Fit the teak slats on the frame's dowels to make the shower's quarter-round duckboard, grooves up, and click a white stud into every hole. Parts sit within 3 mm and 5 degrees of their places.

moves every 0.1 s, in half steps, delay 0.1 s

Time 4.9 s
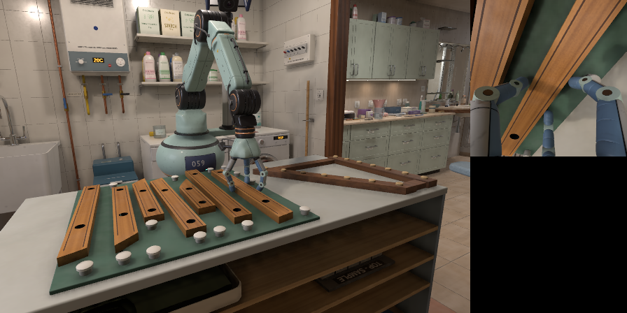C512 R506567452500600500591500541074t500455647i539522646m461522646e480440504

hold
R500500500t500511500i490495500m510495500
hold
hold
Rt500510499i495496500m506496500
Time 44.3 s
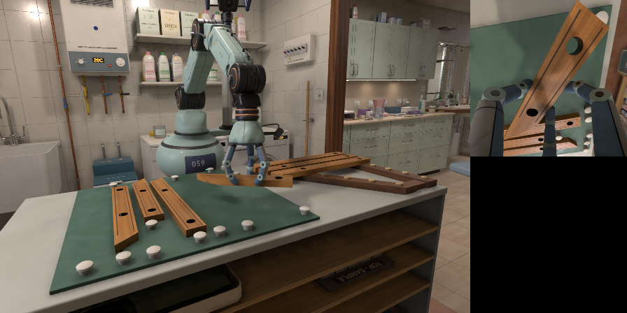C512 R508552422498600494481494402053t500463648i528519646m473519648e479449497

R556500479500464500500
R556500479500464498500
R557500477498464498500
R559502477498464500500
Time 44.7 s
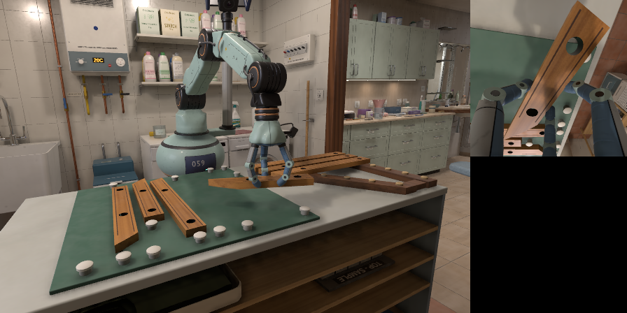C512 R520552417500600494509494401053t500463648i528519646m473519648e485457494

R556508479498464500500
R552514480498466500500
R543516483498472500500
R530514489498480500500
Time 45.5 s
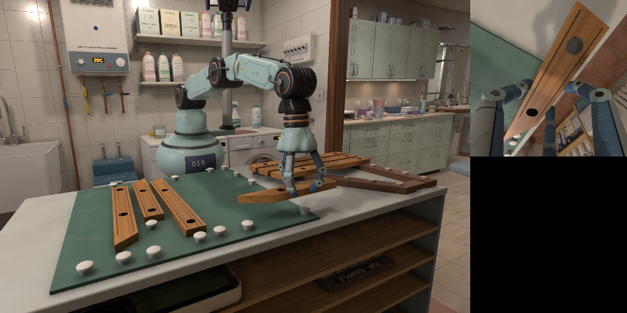C512 R537556411503600493543492410053t500463648i528519646m473519648e493479490

hold
B500503500
B500506500
B501510500
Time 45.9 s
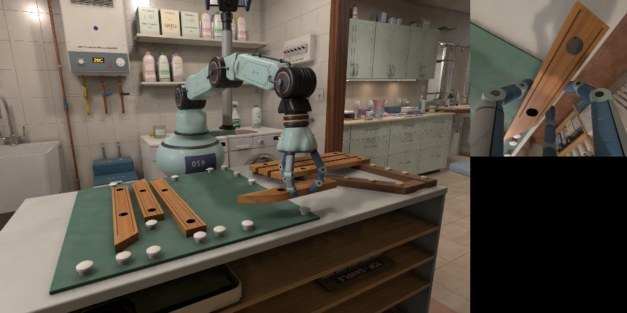C512 R537556411503600493543492410053t500463648i528519646m473519648e494479491

B501513500
B501516500
B501519500
B502522500
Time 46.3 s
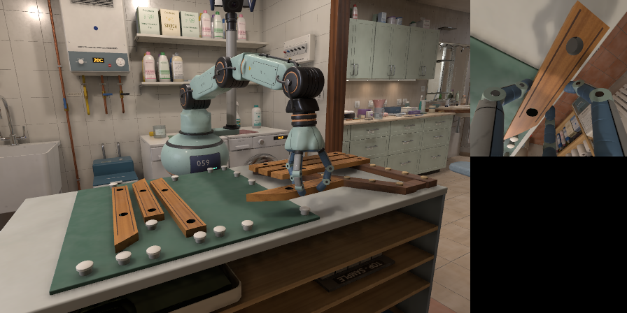C512 R543556413503600493543492410053t500463648i528519646m473519648e498479492

B502524499
B502527499
B502530500
B502531500
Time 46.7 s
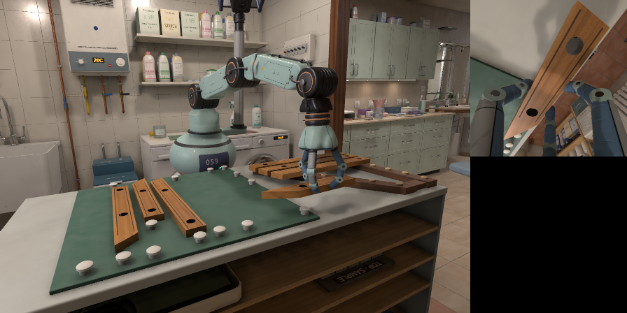C512 R553556417503600493543492410053t500463648i528519646m473519648e507479496

B502533500
B502534500
B502536500
B502538499
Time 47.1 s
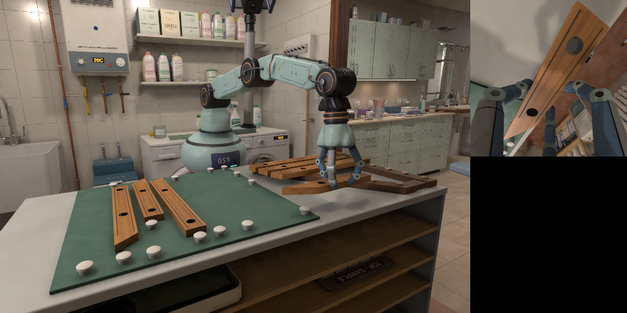C512 R566556423503600493543492410053t500463648i528519646m473519648e521479502

B502538499
R502500500500498500500 B503539500
B503539500
B503539499
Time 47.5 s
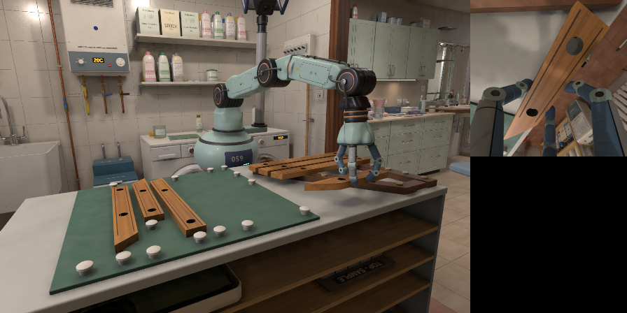C512 R582556429503600493544492410053t500463648i528519646m473519648e536479508

B502539499
R500498500 B502538500
B502538500
B503538500
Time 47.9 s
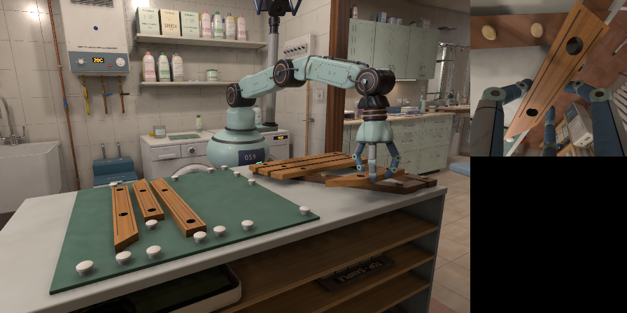C512 R597556436503600493544492410053t500463648i528519646m473519648e552479514

B503536499
B502534499
B502532500
B502530500
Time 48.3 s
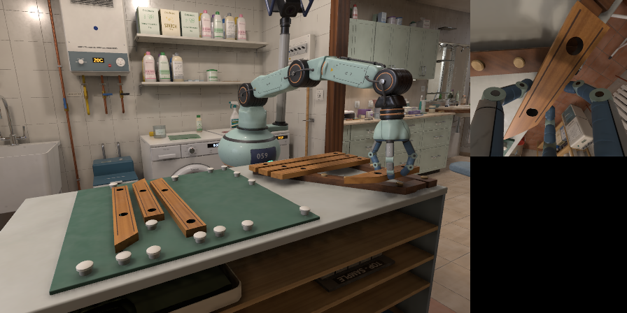C512 R613556442503600493543492410053t500463648i528519646m473519648e569479521

B502528500
B502526500
B501523500
B501521500
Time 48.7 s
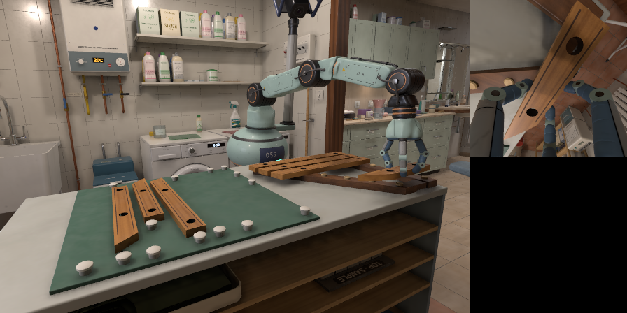C512 R624556446503600493543492410053t500463648i528519646m473519648e580479526

B501518500
B501515499
B501511499
B501508500
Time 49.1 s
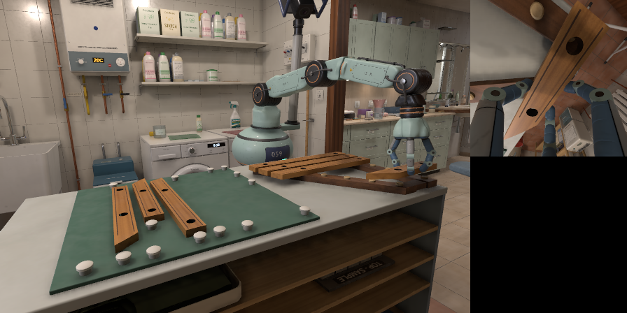C512 R629556448503600493543492410053t500463648i528519646m473519648e585479528

B500505500
hold
hold
hold
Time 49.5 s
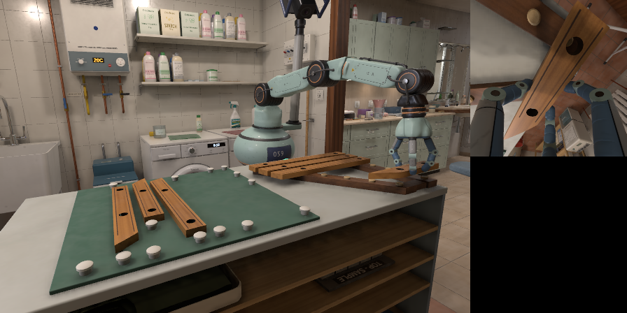C512 R631556449503600493543492410053t500463648i528519646m473519648e587479529

hold
hold
R502502500
R506514503502502502500
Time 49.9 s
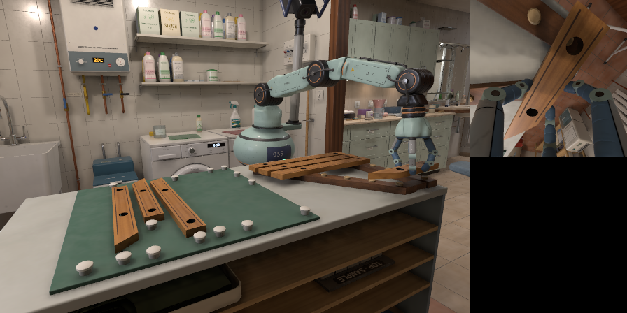C512 R631556449503600493543492410053t500463648i528519646m473519648e587480528

R509526506504502503500
R510530504
R506526503502502502500
R502522502
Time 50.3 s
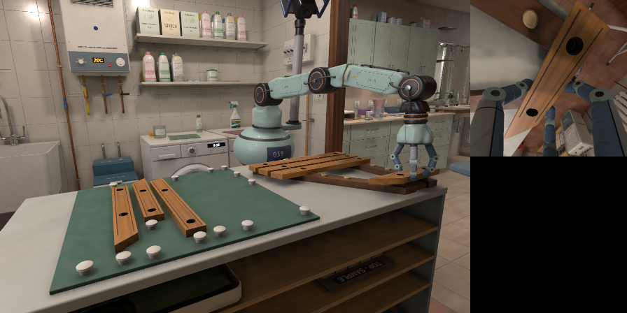C512 R632562450501600495542495409053t500463648i528519646m473519648e589488528

R502518500
R500510500
hold
hold
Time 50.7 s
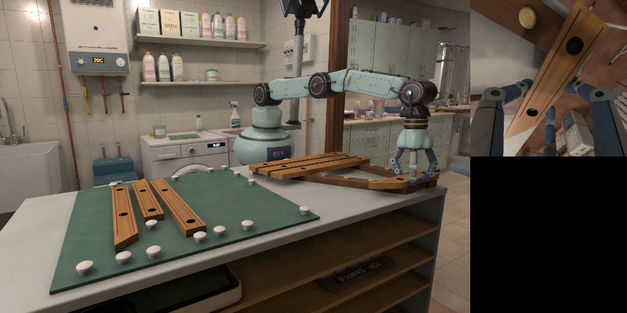C512 R633564450501600495542495409053t500463648i528519646m473519648e589490528

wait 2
Rt500502499i501499500m499499499
Rt500501500i499500500m501500500
Rt500498500i502501500m498501500
Rt500497500i504501500m496501500
Rt500492499i510504500m488504499
Ri512504500m488503499
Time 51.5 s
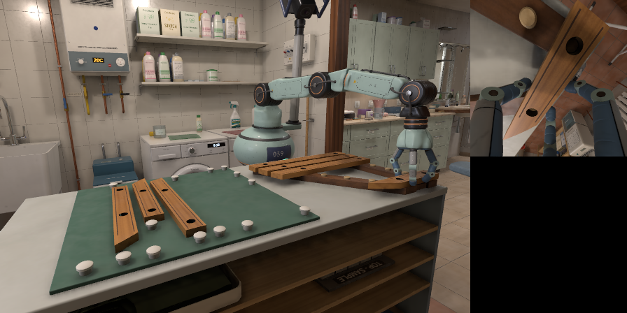C512 R632565450501600495542495409060t500459648i530520646m470522647e589490528

Rt500497499i507502500m492501499
Rt500501499i502499500m498499500
hold
hold
R500488500t500501500m501499500
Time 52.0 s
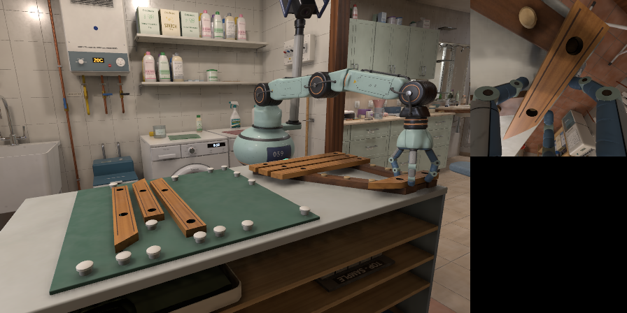C512 R632565450501600495542495409073t500456647i538522646m461523647e589490528

R498466500
R482452499500506498500
R453450502500516498500
R426458504502526500500
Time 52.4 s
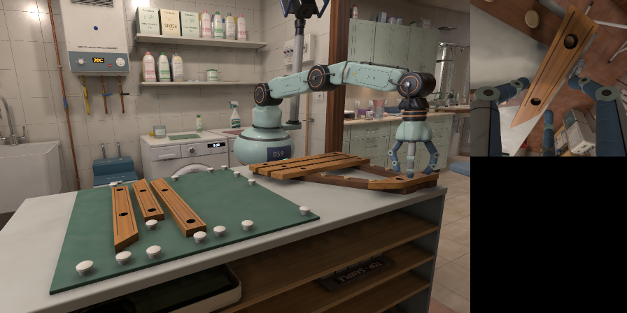C512 R628556450501600495537494407072t500456647i538522646m462522647e586477528

R406478504502532500500
R396496505502536498500
R394500504502536498500
R396500505502536498500
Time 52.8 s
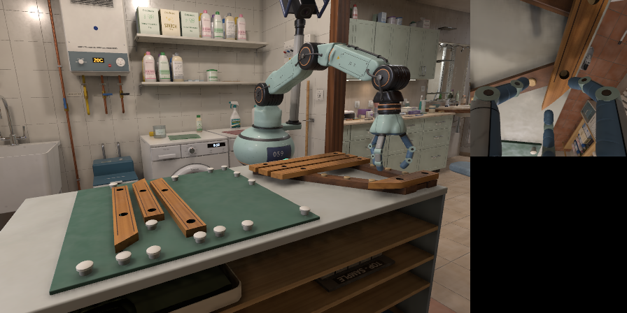C512 R607553451501600496512495401072t500456647i538522646m462522647e575460529

R396498505502536500500
R394498504502536500500
R396500505502536500500
R396500505502536500500
